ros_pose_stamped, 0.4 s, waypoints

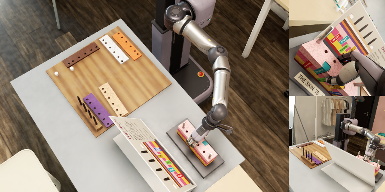R 586 -415 112, 0 0 -100, 2 -100 0, 50, tips 12 8 104, 17 70 105, 3 70 105, -11 71 102. Base. Camera 865 -874 1576, -37 24 -90, 58 81 -2
pose: {position: {x: 0.5862, y: -0.4149, z: 0.1117}, orientation: {x: 1.000, y: 0.011, z: -0.002, w: 0.000}}
gripper: {position: 0.0496}
thumb: {thumb_x: 0.0119, thumb_y: 0.0081, thumb_z: 0.1044}
index: {index_x: 0.0173, index_y: 0.0701, index_z: 0.1054}
middle: {middle_x: 0.0033, middle_y: 0.0704, middle_z: 0.1050}
ring: {ring_x: -0.0107, ring_y: 0.0707, ring_z: 0.1022}
base: {forward: 0.0000, left: 0.0000, turn_left: 0.000}

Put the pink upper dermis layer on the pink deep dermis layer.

pose: {position: {x: 0.5867, y: -0.4150, z: 0.1113}, orientation: {x: 1.000, y: 0.011, z: -0.003, w: 0.000}}
gripper: {position: 0.0532}
thumb: {thumb_x: 0.0119, thumb_y: 0.0056, thumb_z: 0.1044}
index: {index_x: 0.0173, index_y: 0.0724, index_z: 0.1054}
middle: {middle_x: 0.0032, middle_y: 0.0727, middle_z: 0.1050}
ring: {ring_x: -0.0108, ring_y: 0.0729, ring_z: 0.1023}
